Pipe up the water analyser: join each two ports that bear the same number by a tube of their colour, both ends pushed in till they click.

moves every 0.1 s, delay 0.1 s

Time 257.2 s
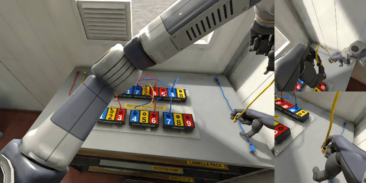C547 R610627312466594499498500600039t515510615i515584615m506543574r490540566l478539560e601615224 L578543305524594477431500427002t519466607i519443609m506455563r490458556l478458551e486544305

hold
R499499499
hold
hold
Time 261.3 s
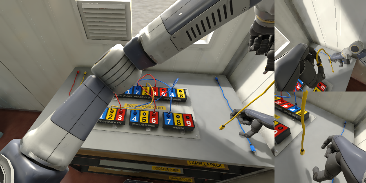C547 R610627312466594499499500600039t515510615i515584615m506543574r490540566l478539560e601615224 L578543305524594477431500427002t517466607i519443609m506455563r490457556l478458551e486544305

hold
hold
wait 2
R496500500500497500500t501508491i501491492
R492502501500494500500t501505498i500498500 Lt503476483
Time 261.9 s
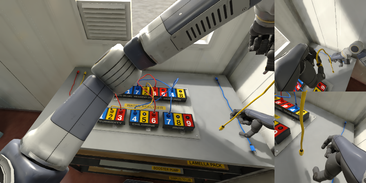C547 R609627312466594499498500600038t515510615i515584615m506543574r490540566l478539560e601615224 L578543305524594477431500427002t517466607i519443609m506455563r490457556l478458551e486544305

R487504502500490499500t500504500i500496500m500500498r500501498l500500499
R483505502501486499500t500502497i500498497m501500500r500501500l501500500
R481505501501485500500t500501495i501493494m500500501
R481505500500487500500i500499495m500500501r500500501
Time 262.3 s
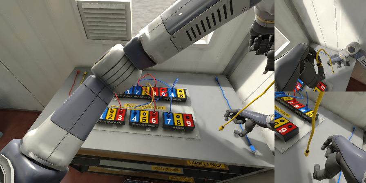C547 R604629313467594494481500598028t516517610i516577611m506543574r490541565l479539559e602615226 L578543305524594477431500427002t517466607i519443609m506455563r490457556l478458551e486544305

R485504499500492499500t500502498i500499498
R490502499500496499500t500501499i500498499e500499499
R495500499t501503499i501495499m500500499r500500499l500500499
Rt500501500i500499500m500500499r500499500l499500500
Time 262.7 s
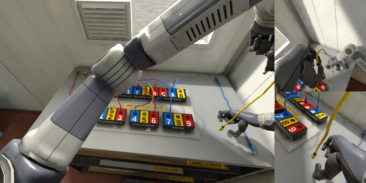C547 R599631313469594490470500595025t516518606i516574607m506544574r490540566l479539560e602615227 L578543305524594477431500427002t517466607i519443609m506455563r490457556l478458551e486544305

Rt500503500i500498500r500500499l500500499
Rt500502500i500500501m500500501r500500501l500500501
Ri500497500m500500501r500501500l501500500
R497500498i500497500r500500501
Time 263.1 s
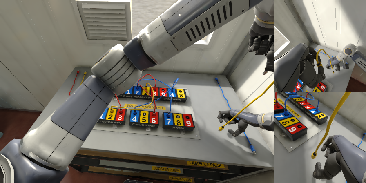C547 R598631313468594490470500595022t516521606i517572608m506543574r490540566l479539559e602615227 L578543305524594477431500427002t517466607i519443609m506455563r490457556l478458551e486544305

R495500497t501504500i501495500
R492500497500499500500i501495500
R490501496t501504500i501495500
R491501496t500503500i500495500
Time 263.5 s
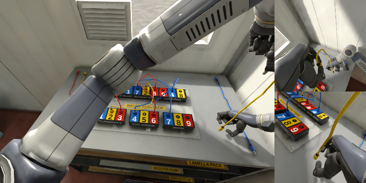C547 R596632312469594490469500595015t517525606i518566608m506543574r490540566l479539559e601616227 L578543305524594477431500427002t517466607i519443609m506455563r490457556l478458551e486544305

R494500497499499500500t500503500i500495500 Lt504476484i506527476
Rt500503500i500495500
R498500499500500500500t501503500i501495500
Rt501504500i501495500
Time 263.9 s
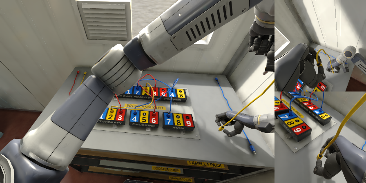C547 R594632311469594489469501595009t517528606i518561608m506543574r490540566l479539559e600617226 L578543305524594477431500427002t517466607i519443609m506455563r490457556l478458551e486544305

Rt500504500i500495500
Rt500504500i500495500
Rt500503498i501496498r500500499
Rt502513493i503487491m500500497r500500497l500500498
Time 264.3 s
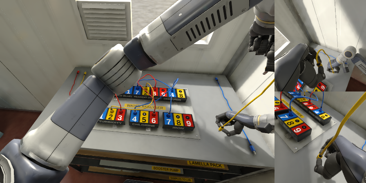C547 R594632311469594489469501595003t518532607i518556609m506543574r490540566l479539559e599617226 L578543305524594477431500427002t517466607i519443609m506455563r490457556l478458551e486544305

R499499500t503522486i505480483 L498500499
R495498501t503525484i505477481m500500497r500500497l500500497 L494502502
R490496501t502525483i506475480m500500497r500500497 L488504507
R483494503t502526482m500500497r500500497l501500498 L478508514500499499500
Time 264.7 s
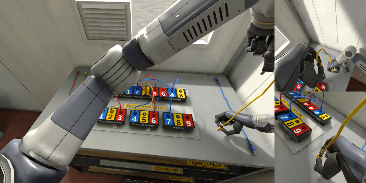C547 R593632311468594489469500595002t519533607i519556608m506544571r490540563l479539557e599617227 L577544306524594477431500427002t517466607i519443609m506455563r490457556l478458551e485545306

R476492505501499500500m500500497r500500497l501501498 L470511519500498499500
R469491507m500500497r500500497l501501498 L462514525
R466490507500499500500e501500508 L458517528500498500500
R465489508500499500500m500500497r500501497l500500498e503499510 L456518530500498500500
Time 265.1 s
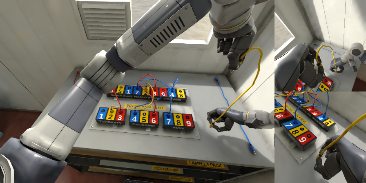C547 R584629314468594490468500595001t519534607i519557609m506544568r490540560l479540554e598618229 L565549314526594477433501426002t517466607i519443609m506455563r490457556l478458551e475552312

R465489508501499500500e501500512 L456518530500498499500
R465489507i506474478m500500497l500500498e500500513 L457518529500498499500
R465489508501499501500e501499515 L457518529500498500500
R465489508m500501498r499501499l500501499 L457517529500498500500
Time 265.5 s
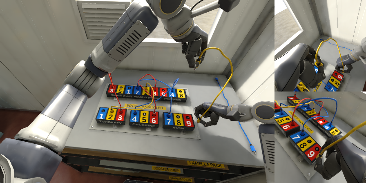C547 R567624318469594490467499594001t519534607i519557609m506544564r490541557l479540552e599618233 L545558329528594478436502423002t517466607i519443609m506455563r490457556l478458551e458563317

R465489508 L457517530e464518499
R465489508501499500500 L456518530501498500500
R465489508r500502499l500501499 L456518530
R464489507501499501500 L457518530500498500500
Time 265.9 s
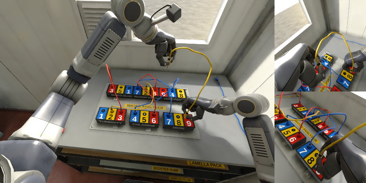C547 R552620322468594490465498594002t519534607i519557609m506545563r490542556l478541551e600617242 L526566343529594480438502421002t517466607i519443609m506455563r490457556l478458551e442572316

R465489507501499501500 L457518529500498500500
R465489508e501491527 L457518529500498500500
R465489508501499501500e500489529 L457517530501498499500
R465490508 L457517530501497499500
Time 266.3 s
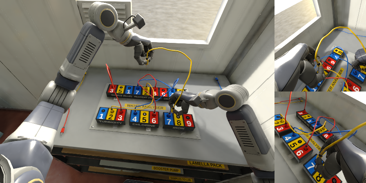C547 R537615325468594490464497593002t519534607i519557609m506545563r490543556l478542550e600614253 L507574357530593481440502420002t517466607i519443609m506455563r490457556l478458551e430580313

R466489508 L457518529e481508491
R466489507501499500500 L457518529500498500500e482504492
R466490507 L458518529500498500500
R467492507501499501500 L462521526501498500500
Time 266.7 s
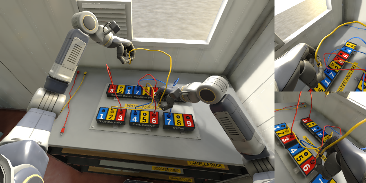C547 R522611329468594490462497593002t519534607i519557609m506545563r490543556l478542550e598609266 L488582370532593482443503418002t517466607i519443609m506455563r490457556l478458551e422583309

R470494507 L468524522501498500500
R477501505 L477529515
R484509503 L486534509500499500500
R491518501 L494539504
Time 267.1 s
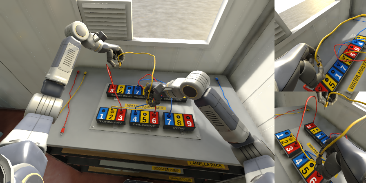C547 R510610332467594491462496592002t519534607i519557609m506545563r490543556l478542550e592606276 L476594379532593483445504417002t517466607i519443609m506455563r490457556l478458551e419587306

R496523499e498510490 L499542500
R500523499 L501542499t504473481i506527478
R501521499 L501540499e501518489
R501517499t502527480 L500535499e501514491
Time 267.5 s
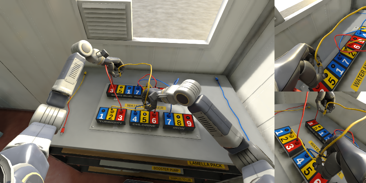C547 R508620332467594491462496592002t519534607i519557609m506545563r490543556l478542550e591610273 L475613380533593483445504417002t517466607i519443609m506455563r490457556l478458551e420596301

R500513499 L499529499e502512492
R500510499 L500522499
R500508499 L500515498
R500506498 L501508499
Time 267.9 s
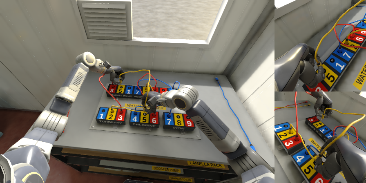C547 R508625333467594491462496592002t519534607i519557609m506545563r490543556l478542551e590613269 L475624380532593483445504417002t517466607i519443609m506455563r490457556l478458551e420602298

R500503498 L501505499
R501501499
hold
R500500499
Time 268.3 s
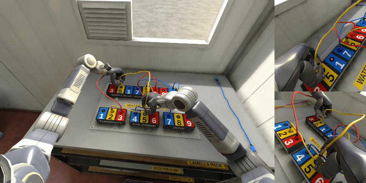C547 R508626333467594491462496592002t519534607i519557609m506545563r490543556l478542550e590614268 L475627380532593483445504417002t517465607i519443609m506455563r490457556l478458551e421603297

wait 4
L501499499
hold
L501499498
hold
hold
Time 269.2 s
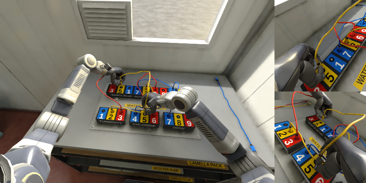C547 R508627333467594491462496592002t519534607i519557609m506545563r490543556l478542550e590614268 L475627380532593483445504417002t517465607i519443609m506455563r490457556l478458551e421603297

L500500499500500499500
Rt503528479i507472477 Lt505473479i507528476
R501501498 L500501499
R501503498 L500502499
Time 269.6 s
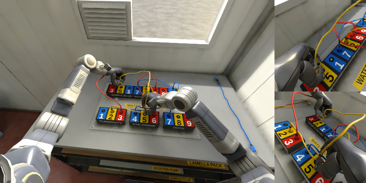C547 R508627333467594491462496592002t519534607i519557609m506545563r490543556l478542550e590614268 L475627380533593483445504417002t517465607i519443609m506455563r490457556l478458551e421603297

R501505498500500499500 L499504500501500500500
R501506499 L499505500
R500507499 L500506499
R500508498 L500506498
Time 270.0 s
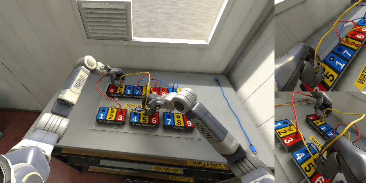C547 R508628332468594491462496592002t519534607i518557609m506545563r490543556l478542550e590615267 L475629380533593484445505417002t517465607i518442609m506455563r490457556l478458551e421604297

R500508498 L500506498
R500507498 L500506498
R500508498 L501506499
R499509498 L500508499
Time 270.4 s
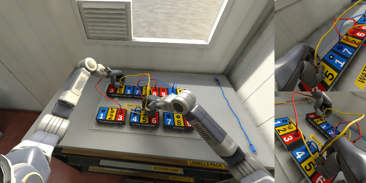C547 R509631333468594491462496592002t520534607i518557609m506545563r490543556l478542550e589616265 L475631380533593484445505417002t517465607i518442609m506455563r490457556l478458550e421605296

R499509499500500500500 L500509499
L500510499
L501508499
hold
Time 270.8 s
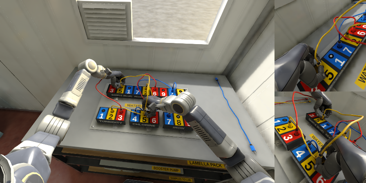C547 R509632333467594491462495592002t520534607i518557609m506545563r490543556l478542550e589617265 L475633381533593484445505417002t518465606i518442609m506455563r490457556l478458550e421606296

hold
hold
hold
hold
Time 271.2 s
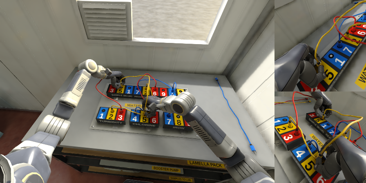C547 R509633333467594491462495592002t520534607i518557609m506545563r490543556l478542550e589617265 L475633381533593484445505417002t519465606i518442609m506455563r490457556l478458550e422606296

hold
hold
hold
hold
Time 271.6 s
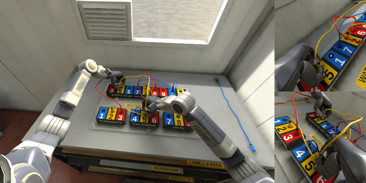C547 R509633333467594491462495592002t520534607i518557609m506545563r490543556l478542550e589617265 L475633381533593484445505417002t519465606i518442609m506455563r490457556l478458550e422606296

hold
hold
hold
hold
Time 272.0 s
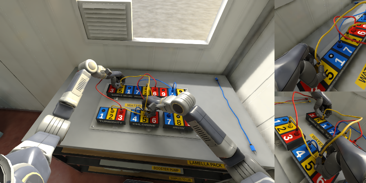C547 R509633333467594491462495592002t520534607i518557609m506545563r490543556l478542550e589617265 L475633381533593484445505417002t519465606i518442609m506455563r490457556l478458550e422606296

hold
hold
hold
hold
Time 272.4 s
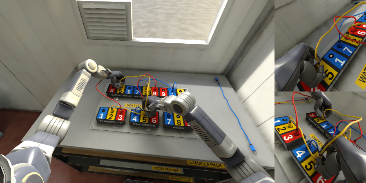C547 R509633333467594491462495592002t520534607i518557609m506545563r490543556l478542550e589617265 L475633381533593484445505417002t519465606i518442609m506455563r490457556l478458550e422606296

hold
hold
hold
hold
hold
